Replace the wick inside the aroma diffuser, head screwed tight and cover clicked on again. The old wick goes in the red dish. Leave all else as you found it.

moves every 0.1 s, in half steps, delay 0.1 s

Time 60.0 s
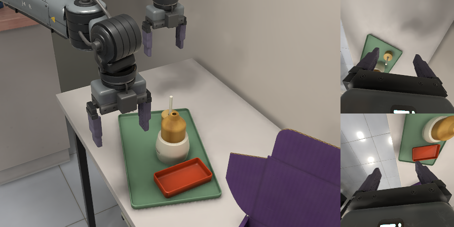C539 R485632391500600500585500552094e412571444 L505632485500600500585500552094e458589562

hold
R494500507
R487500519
R471502539
R456502559
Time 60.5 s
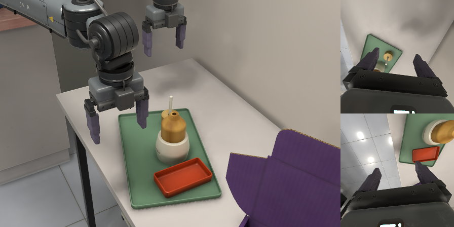C539 R483632394500600500585500552094e410573446 L505632485500600500585500552094e458589562

R443502575
R439500581
R437500585
R437502585
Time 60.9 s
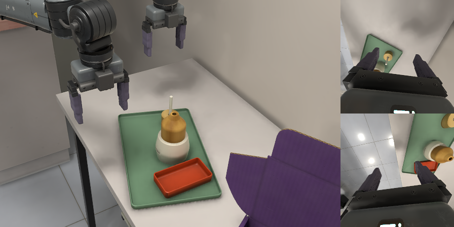C539 R470632411500600500585500552094e395584456 L505632485500600500585500552094e458589562

R439502581
R442500578
R455500561
R470502541
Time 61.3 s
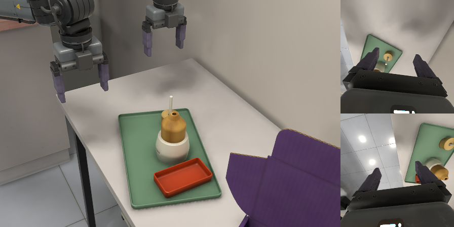C539 R457632429500600500585500552094e378591466 L505632485500600500585500552094e458589562

R485500520
R494500507
hold
hold
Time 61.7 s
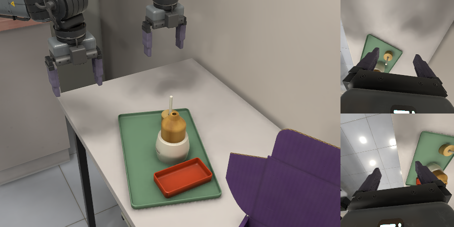C539 R454632433500600500585500552094e372592468 L505632485500600500585500552094e458589562

hold
B501499503
B504496509
B507492519
B511488528
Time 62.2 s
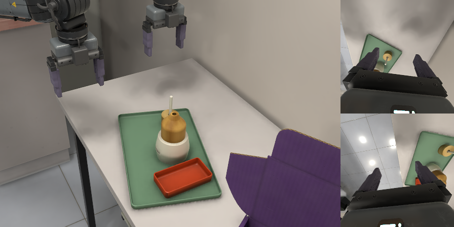C539 R456632432500600500584500554094e373592467 L505632486500600500584500554094e457589562

B515484537
B518480545
B521478553
B524475560
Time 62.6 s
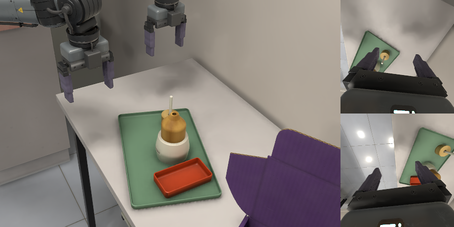C539 R463632428500600500577500564094e376592454 L505632487500600500577500564094e450589557

B526473565
B528471570
B530470574
B531469577
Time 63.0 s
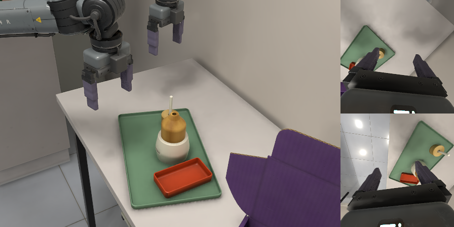C539 R477632424500600500562500578094e386592431 L506632490500600500562500578094e437589548

B532468578
B532467579
B532468578
B531469576
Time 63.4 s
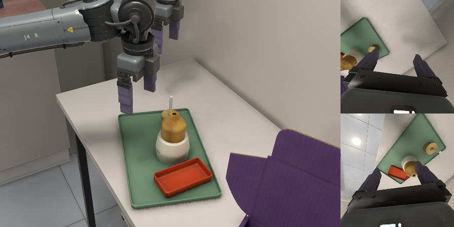C539 R494632422500600500541500591094e404592408 L506632494500600500541500591094e425589533

B530470573
B528472569
B526474564
B523476558
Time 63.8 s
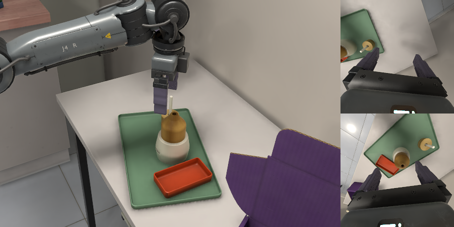C539 R509632424500600500520500598094e425592390 L505632497500600500520500598094e417589517

B520478552
B517482544
B514485536
B510488527
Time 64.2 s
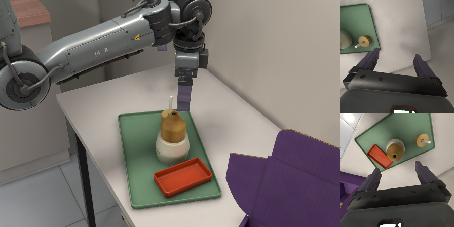C539 R520632429500600500504500600094e445592380 L504632499500600500504500600094e414589503

B507492517
B503497508
hold
hold
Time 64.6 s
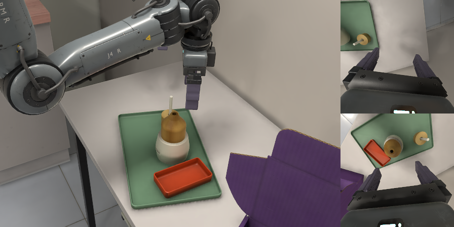C539 R522632430500600500500500600094e449592379 L503632500500600500500500600094e414589501

hold
hold
hold
R494504498500514500484 L497506486499498497500
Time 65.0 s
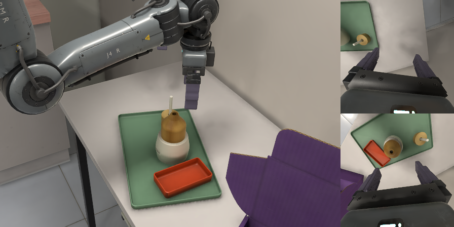C539 R522632430500600500500500600094e449592379 L503632500500600500500500600094e414589501

R490508498500532500500 L494512469499492494500
R486510495500560500500 L493520454497474483500
R486510495500586500500 L495526441493454471500
R485510494500598500500 L496526439486440461500
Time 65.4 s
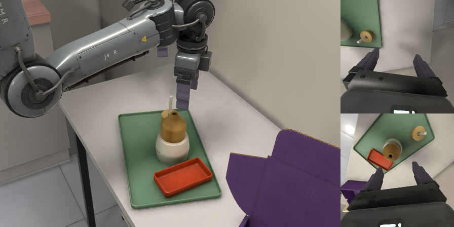C539 R520634429500600500535500594078e448592376 L503636492510600499486502599094e409587504

R485510497500602500500 L501522442479434456500
R485510497500602500500 L500520444473434455500
R486510495500602500500 L498520447468436456500
R484510491500600500500 L496518446462438457500e433474446
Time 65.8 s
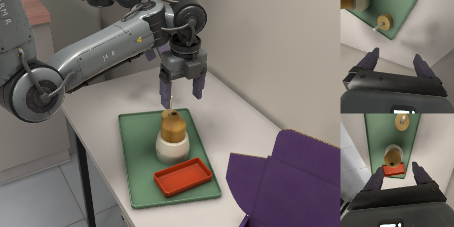C539 R516636428500600500591500541078e450591372 L503641480542590496446529579094e401581520

R485510494500594500500 L498518447456440458500e442474447
R488510496500570500500 L498516450446446465500
R490508498500542500500 L497516452437452475500
R494504498500520500500 L496516453430458485500
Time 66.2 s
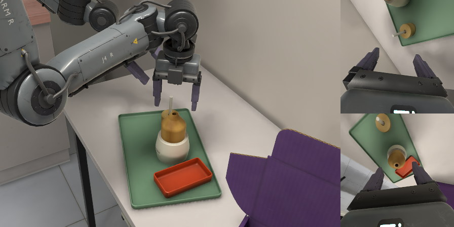C539 R513638427500600500598500481078e452591369 L502645468568573490433567532094e388576509

L495516455426462490500
L495514455422464492500
L493516454420468496500
L494516457421470498500e506504485
